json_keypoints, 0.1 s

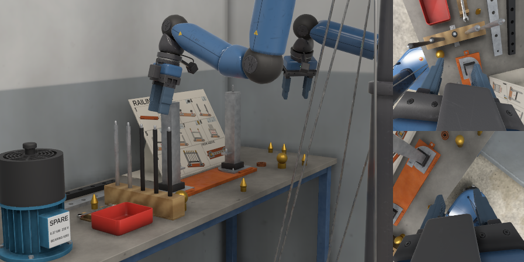R 278 -234 288, 27 -26 -93, -70 -72 0, 56. L 471 204 276, 10 22 -97, 91 -42 0, 54. Base. Camera -559 1421 483, 59 -79 -17, -80 -59 -1
{"right": {"points": [246.4, -202.7, 399.3, 304.7, -207.0, 288.0, 252.0, -261.1, 288.1]}, "left": {"points": [458.3, 177.6, 392.7, 504.6, 188.2, 276.4, 437.2, 219.4, 276.2]}, "base": [0.0, 0.0, 0.000]}

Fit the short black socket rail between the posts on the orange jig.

{"right": {"points": [249.5, -202.6, 398.5, 307.4, -206.9, 286.9, 254.7, -261.0, 287.2]}, "left": {"points": [462.3, 177.7, 391.0, 508.0, 188.3, 274.5, 440.6, 219.6, 274.6]}, "base": [30.4, 1.1, 0.000]}
